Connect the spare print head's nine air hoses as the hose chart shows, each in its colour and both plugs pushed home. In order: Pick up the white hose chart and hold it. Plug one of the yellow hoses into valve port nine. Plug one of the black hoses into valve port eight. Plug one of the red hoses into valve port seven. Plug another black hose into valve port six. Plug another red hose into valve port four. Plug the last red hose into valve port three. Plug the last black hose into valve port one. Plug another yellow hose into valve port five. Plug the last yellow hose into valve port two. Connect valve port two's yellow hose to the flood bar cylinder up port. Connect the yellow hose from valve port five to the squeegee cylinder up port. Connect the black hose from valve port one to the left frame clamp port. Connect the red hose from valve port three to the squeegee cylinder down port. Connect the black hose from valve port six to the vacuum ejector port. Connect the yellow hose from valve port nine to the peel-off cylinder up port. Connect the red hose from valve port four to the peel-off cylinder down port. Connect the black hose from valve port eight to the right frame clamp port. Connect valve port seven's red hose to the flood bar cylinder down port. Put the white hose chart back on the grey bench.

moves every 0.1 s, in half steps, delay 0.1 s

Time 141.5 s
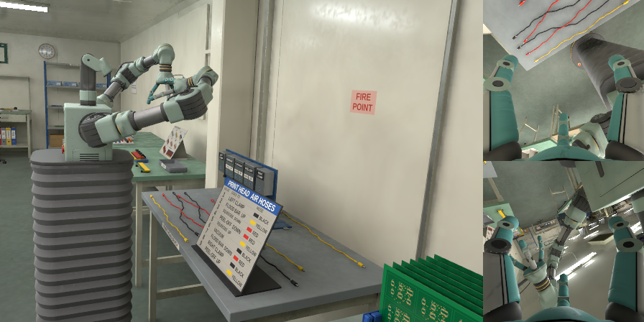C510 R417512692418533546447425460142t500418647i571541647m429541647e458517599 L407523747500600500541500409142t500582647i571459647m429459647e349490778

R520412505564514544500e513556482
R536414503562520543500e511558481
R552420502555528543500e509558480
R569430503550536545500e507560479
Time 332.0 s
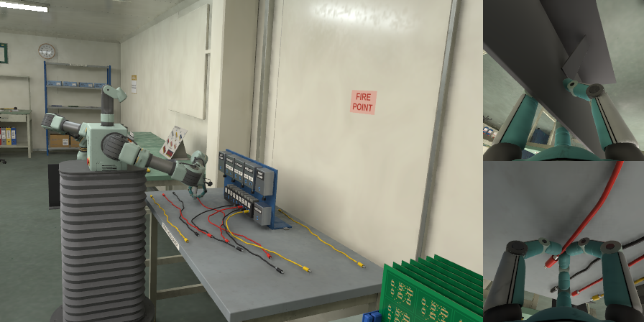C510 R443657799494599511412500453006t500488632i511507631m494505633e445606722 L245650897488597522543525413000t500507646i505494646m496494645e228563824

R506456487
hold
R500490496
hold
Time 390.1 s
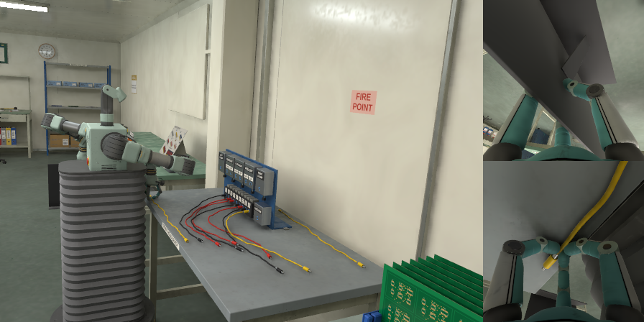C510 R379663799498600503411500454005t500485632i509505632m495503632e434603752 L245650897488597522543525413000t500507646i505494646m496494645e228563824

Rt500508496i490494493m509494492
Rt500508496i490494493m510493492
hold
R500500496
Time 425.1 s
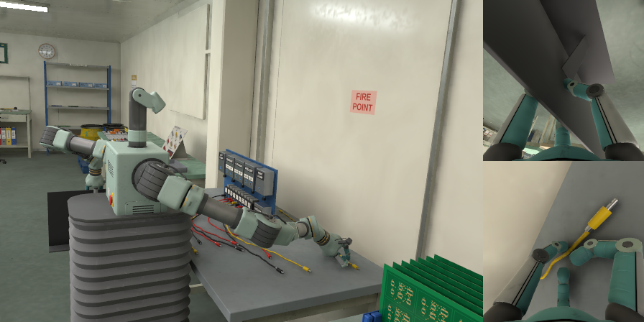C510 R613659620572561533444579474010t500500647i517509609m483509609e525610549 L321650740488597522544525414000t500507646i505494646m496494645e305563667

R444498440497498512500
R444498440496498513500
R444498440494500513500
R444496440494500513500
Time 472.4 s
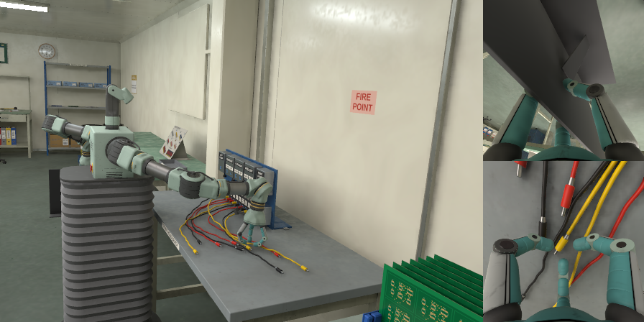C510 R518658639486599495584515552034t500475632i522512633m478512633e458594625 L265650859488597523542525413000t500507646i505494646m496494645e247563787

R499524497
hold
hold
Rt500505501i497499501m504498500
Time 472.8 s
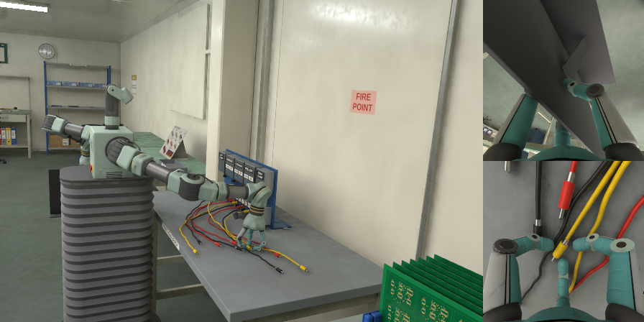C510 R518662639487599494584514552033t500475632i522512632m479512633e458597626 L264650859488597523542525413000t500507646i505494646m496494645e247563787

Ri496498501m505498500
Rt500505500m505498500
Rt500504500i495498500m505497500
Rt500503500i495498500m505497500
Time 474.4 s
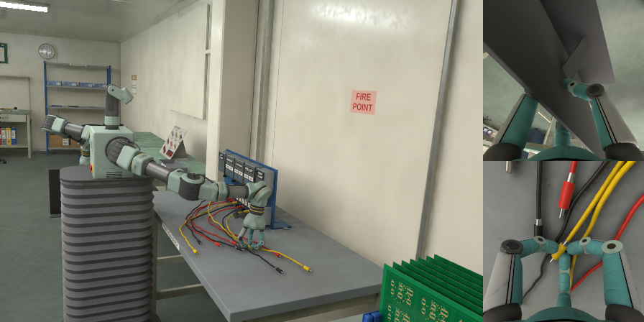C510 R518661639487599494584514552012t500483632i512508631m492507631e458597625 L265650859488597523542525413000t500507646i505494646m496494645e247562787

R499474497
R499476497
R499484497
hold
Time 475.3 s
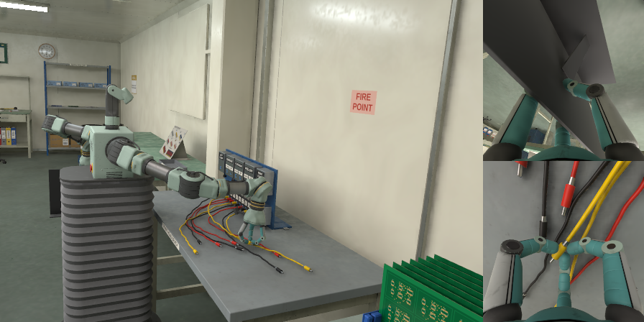C510 R518657639487599494584514552012t500483632i512508632m492507631e458594624 L265650859488597523542525413000t500507646i505494646m496494645e247563787

R524490519506492492500
R538486532508486486500
R547486538507482484500
R553488543507482484500
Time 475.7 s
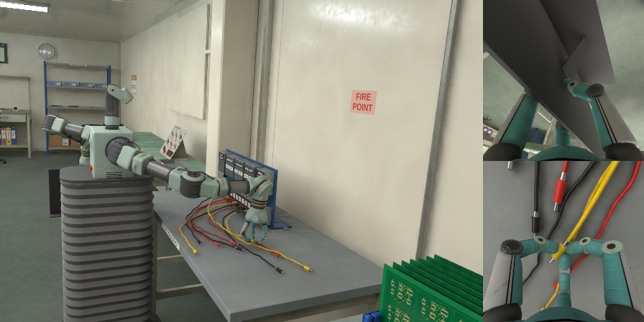C510 R522656642491600496583510556012t500483632i512508632m492507631e459594626 L265650859488597523542525413000t500507646i505494646m496494645e247563787

R557492545507482488500
R559496546506484492500
R558500543504486495500
R549502537502488496500
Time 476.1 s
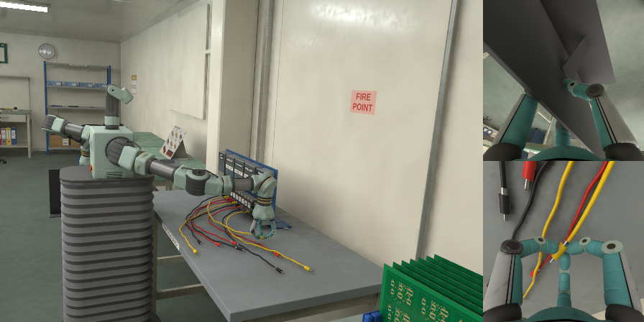C510 R533654651499600501576500565012t500483632i512508632m492507631e465592642 L265650859488597523542525413000t500507646i505494646m496494645e247563787

R531502525e531458636
R515500511498496499500e515462599
Re507476558
R494506499497498501500
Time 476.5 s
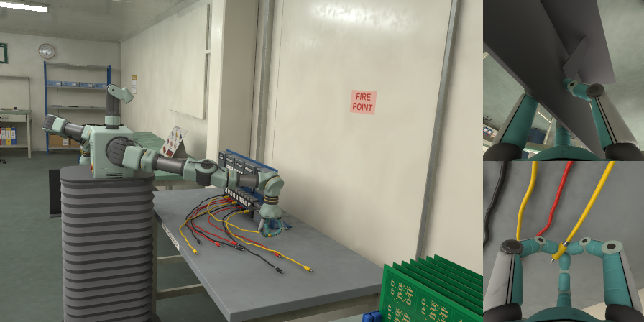C510 R539654655500600501573499568012t500483632i512508632m492507631e469587657 L265650860488597522542525413000t500507646i505494646m496494645e247562787

R497500497
Re501500503
hold
hold
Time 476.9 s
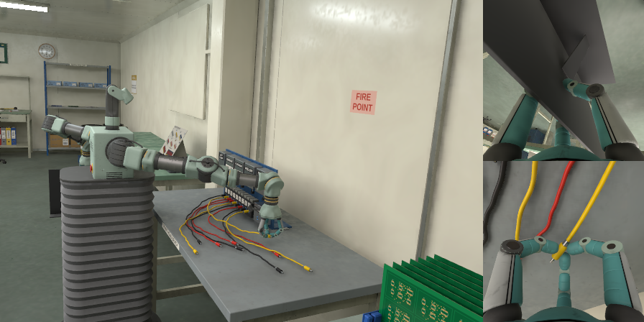C510 R539655656500600500573500569012t500483632i512508632m492507631e469586661 L265650859488597523542525413000t500507646i505494646m496494645e247563787

hold
hold
R499504508501498498500e488538464
R496506514499496493500
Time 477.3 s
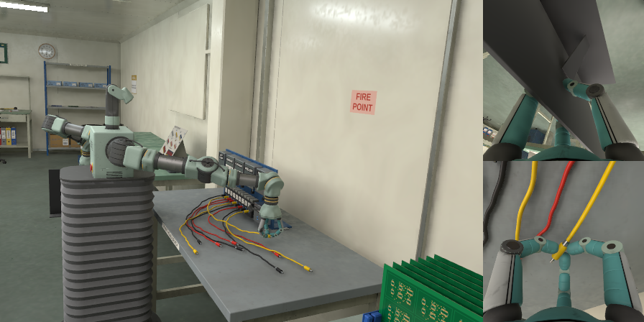C510 R538655656500600500573500569012t500483632i512508632m492507631e469586660 L265650859488597523542525413000t500507646i505494646m496494645e247562787

R492506518498496486500
R488504521497496483500e468578429
R490510526498496484500e474560460
R496516524499496487500
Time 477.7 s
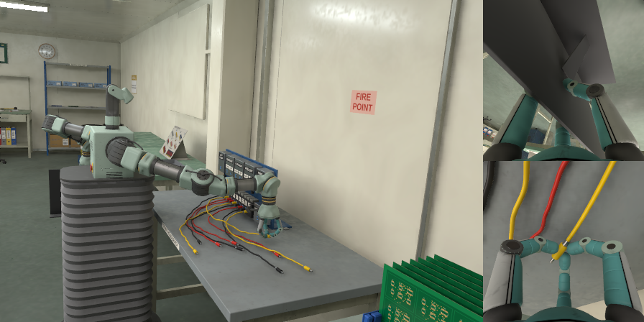C510 R538656659506600498571497570011t500483632i512508632m492507631e465599648 L265650859488597523542525413000t500507646i505494646m496494645e247562787

R502522516
R505526509
R505524502t500502499i498499499m501498499
Rt500499500i501500500m499500500
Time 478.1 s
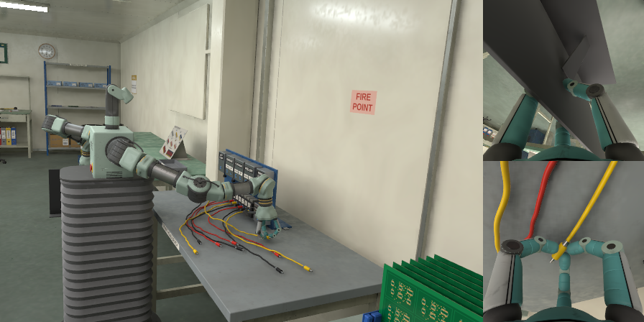C510 R538660663512599498570493572012t500483632i512508631m492507631e463604647 L265650860488597522542525413000t500507646i505494646m496494645e247562787

Rt500498500i502501500m499501500
Rt500497500i503501500m497502500
Rt500496500i504502500m496502500
Rt500492500i508504500m489505500
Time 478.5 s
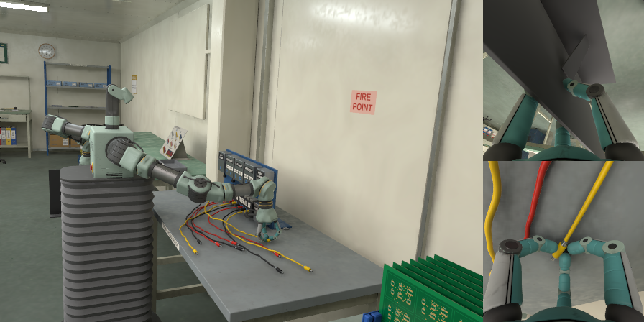C510 R539662663512599498569493572015t500481632i513508631m491508631e463604647 L265650859488597523542525413000t500507646i505494646m496494645e247562787

Rt500494501i508504501m489505501
hold
Rm495501501
hold
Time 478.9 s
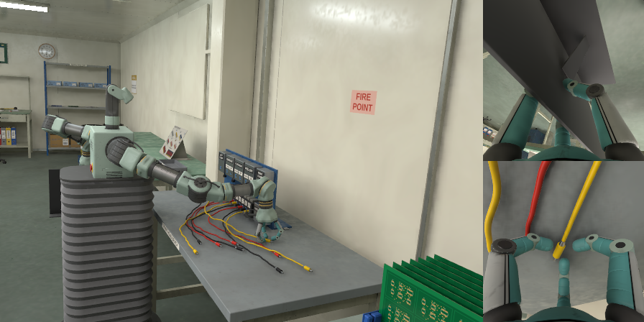C510 R539662663512599498569493572034t500474633i521513632m480513632e463604647 L265650859488597523542525413000t500507646i505494646m496494645e247562787

hold
hold
R499486497
R499470497
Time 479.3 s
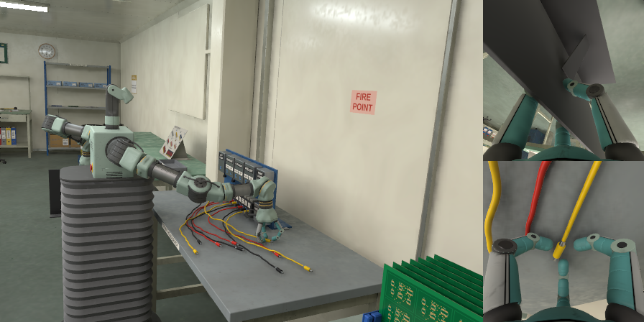C510 R539662663512599498569493572035t500474633i522513632m478513632e463604647 L265650859488597523542525413000t500507646i505494646m496494645e247562787

R495450498
R488438497t500501499
R476426496497498501500
R462418496495500502500t500501500
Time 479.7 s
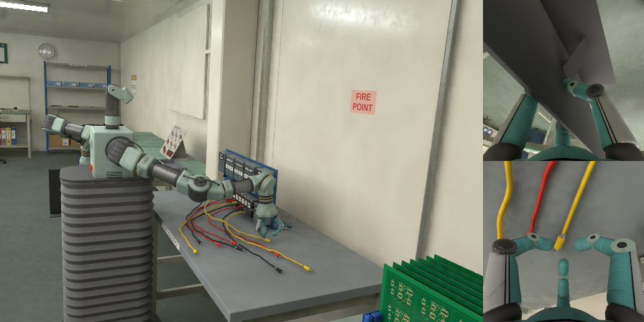C510 R538655663512599498570493572035t500474633i522513632m478513632e463603645 L265650859488597523542525413000t500507646i505494646m496494645e247562787

R450414495494500504500
R441412496493500506500
R443420495493500506500
R451434496
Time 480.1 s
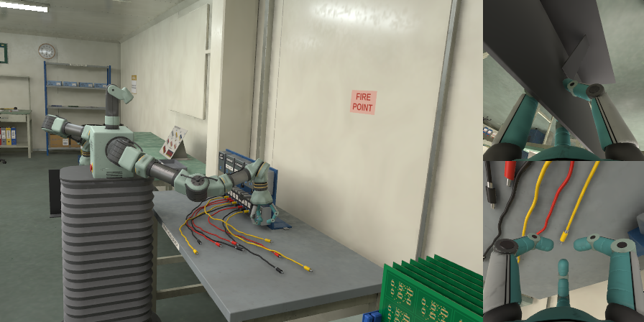C510 R530641663511599495569496572035t500475633i522513632m478513632e462600638 L265650859488597523542525413000t500507646i505494646m496494645e247562787

R467458496
R482478496498500504500
hold
hold
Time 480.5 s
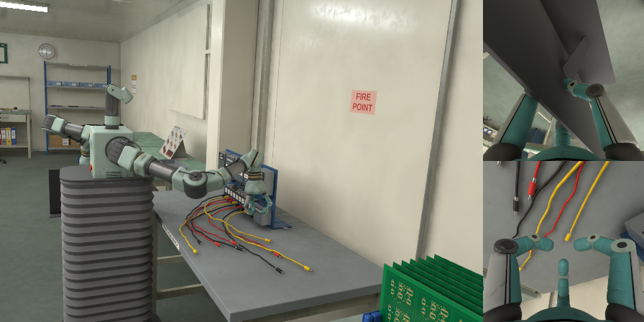C510 R524632662510599492570499572035t500475633i522513632m478513632e461596632 L264650859488597523542525413000t500507646i505494646m496494645e247562787

hold
hold
R508516501502496501500
R519538506502490501500
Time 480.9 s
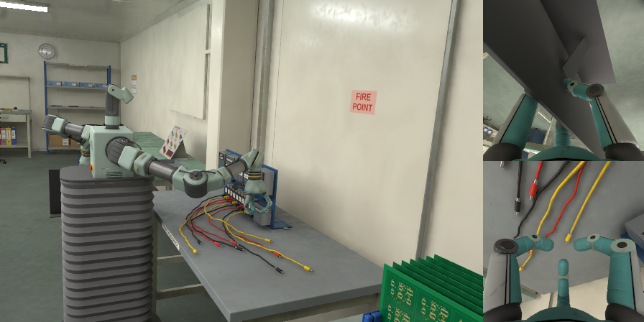C510 R524632662509599491569500572035t500475633i522513632m478513632e462595633 L265650859488597523542525413000t500507646i505494646m496494645e247562787

R532568512500484500500
R541590516501480498500
R543604517501480498500
R538608513501482498500
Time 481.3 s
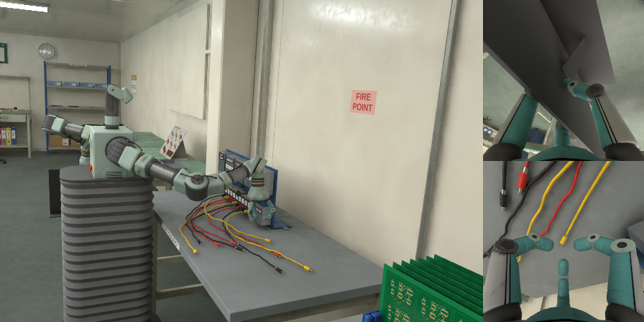C510 R528641665509599493564500577035t500475633i522513632m478513632e462601639 L265650859488597523542525413000t500507646i505494646m496494645e247562787

R524596506
R511578500499494497500
R503558499
R500542496
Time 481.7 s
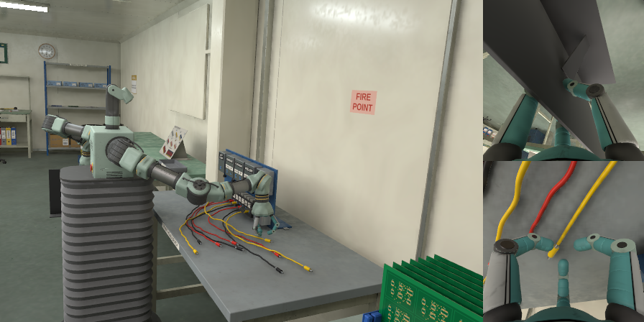C510 R533658667509599494557500582035t500475633i522513632m478513632e462607646 L265650860488597522542525413000t500507646i505494646m496494645e247562787

R499524497
R499512497
R500510496500500500500
Rt500504500i499499502m503498500
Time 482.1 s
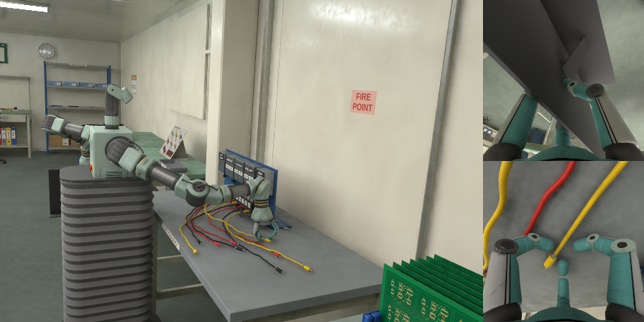C510 R533663667510599494557499582034t500475632i521512630m478513632e462609647 L264650859488597523542525413000t500507646i505494646m496494645e247562787

Ri498499502m504498500
hold
Rt500503500i498499502m504498500
Ri498499503m504498501
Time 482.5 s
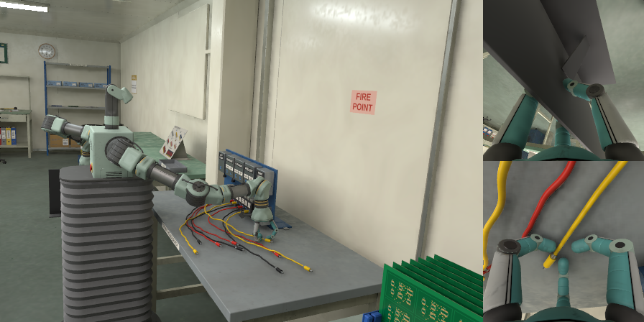C510 R534663667510599494557499582026t500479632i518511630m481511632e462609647 L264650859488597523542525413000t500507646i505494646m496494645e247562787

Rt500503501
Rt500503501i498499503m504498500
Rt500503501m505497500
Rt500503501i498499502m505497500
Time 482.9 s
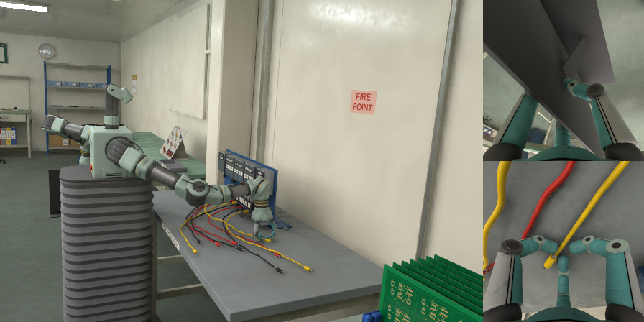C510 R534663667510599494557499582019t500483632i516509631m485509633e462609647 L264650860488597523542525413000t500507646i505494646m496494645e247562787

Rt500503501i498499502m505497500
Rt500503501i498499502m505497500
Rt500504501i498498502m502498500
Ri498498502m500500499
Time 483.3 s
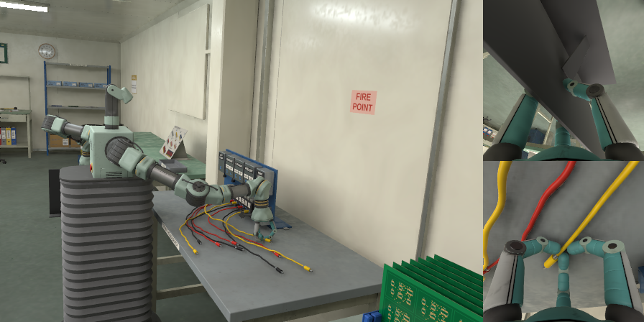C510 R534663667510599494557499582010t500487632i512507631m491506633e462609647 L264650859488597523542525413000t500507646i505494646m496494645e247562787

Rt500499500i497498501m499500499
Rt500499500i497498501
Rt500501499i500500501m501498499
Rt500504498i497498498m505496496
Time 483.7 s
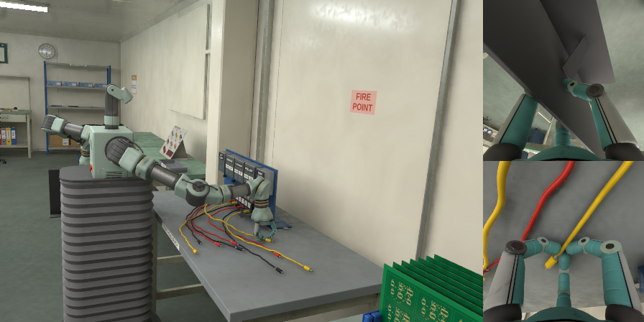C510 R534663667510599494557499582009t500487632i511506631m490507633e462609647 L264650860488597523542525413000t500507646i505494646m496494645e247562787

Rt500507497i494496496m509494494
Rt500509495i491495494m510493492
Rt500508496i492495495
hold
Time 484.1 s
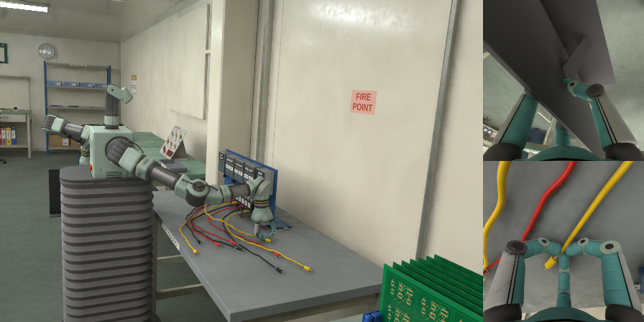C510 R534663667510599494557499582005t500488631i510506630m493506631e462609647 L264650859488597523542525413000t500507646i505494646m496494645e247562787

R499498497
R499488497
R497478497
R497466497t500506497i494496496m507494495
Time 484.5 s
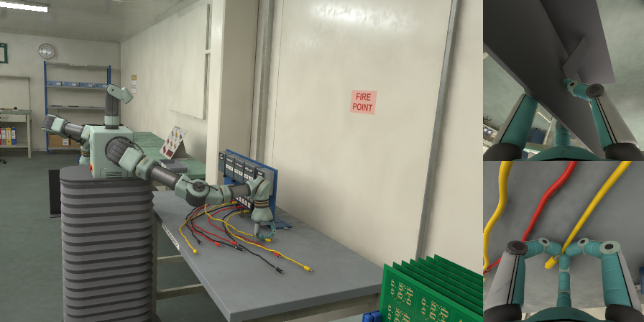C510 R533663667510599493557500582005t500489631i509506630m494506631e462608647 L265650859488597523542525413000t500507646i505494646m496494645e247562787

R494458499t500504498i497497498m503496497
R493450501t500503499i498498499m502496498
R489444504
R489442504
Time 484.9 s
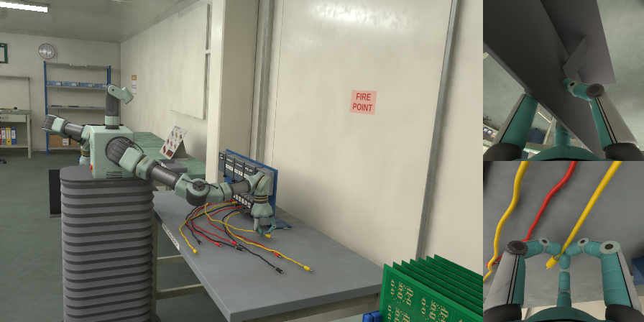C510 R533657667510599493557500582005t500488632i509506631m494506631e462607645 L265650859488597523542525413000t500507646i505494646m496494645e247562787

R492458503t500504498
hold
R497492497
hold
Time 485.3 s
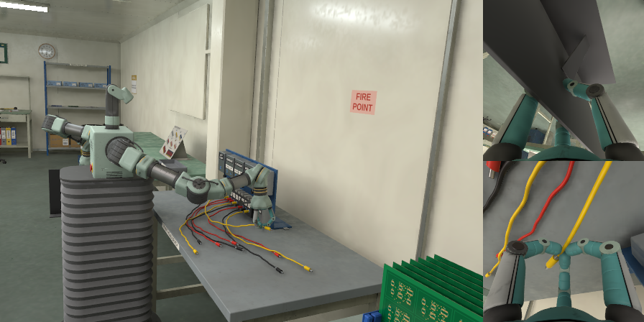C510 R532649668510599493557500582005t500488632i510506631m494506632e463605644 L265650859488597523542525413000t500507646i505494646m496494645e247562787

hold
hold
R478490501500494500500
R453480503500486500500
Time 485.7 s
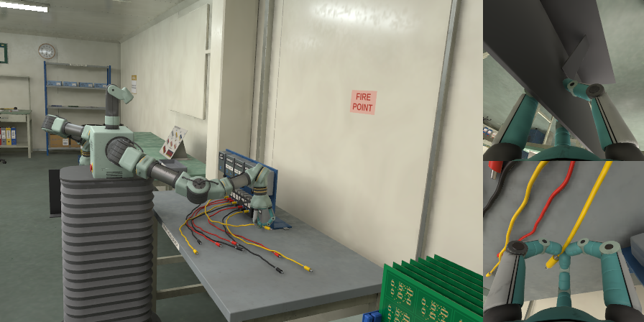C510 R531649668510599493557500582005t500488632i510506631m494506632e463604644 L265650859488597523542525413000t500507646i505494646m496494645e247562787

R421466505500478500500
R398456507500472500500i497497498m503496497
R384450510500468500500t500505497i496496497m504495496
R377450511500466500500t500506496i495496496m505495495
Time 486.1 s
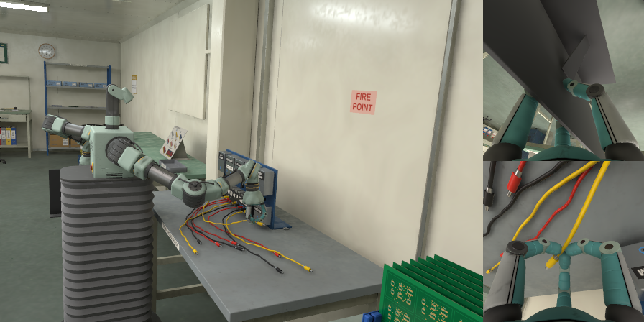C510 R521644670512599494548499588005t500488632i509506631m494506632e459606634 L265650859488597523542525413000t500507646i505494646m496494645e247562787

R373450510501464503500t500507496i494495496m506494495
R372448511501464503500i493495495m507493494
R374446514501464503500t500508495i492494494m508493493
R376446519499464502500
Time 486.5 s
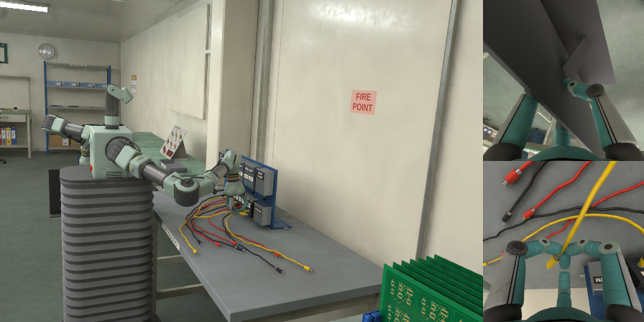C510 R500636672514599497529499596004t500489632i509506631m494506631e454600619 L264650859488597523542525413000t500507646i505494646m496494645e247562787

R379446527499462502500
R383444538499460502500m508493493
R389442549501458503500
R396440561502456501500e529436528
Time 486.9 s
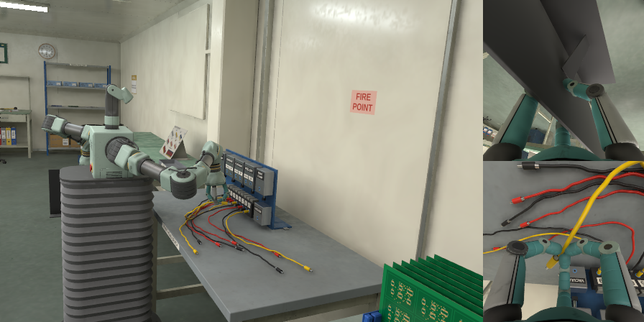C510 R479626677515599499507500600004t500489632i509506631m494506631e452591614 L265650859488597523542525413000t500507646i505494646m496494645e247562787

R406442574502456501500e540432553
R418442586500456500500e549424572
R431444596500458500500t500509495i492495494
R447448605500458500500t500508495i493495495m507494494
